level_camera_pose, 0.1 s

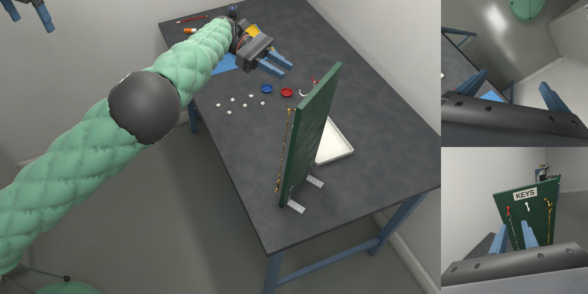R 135 635 717, 77 15 -62, -62 0 -78, 30. L -509 512 798, 0 100 0, -89 0 45, 110. Camera 1063, -4 80 59, 100 5 0
R534659429577515438438500422030 L373628449500600500411500545110

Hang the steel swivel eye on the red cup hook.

R531659430577520439438500422030 L373628450500600500411500545110
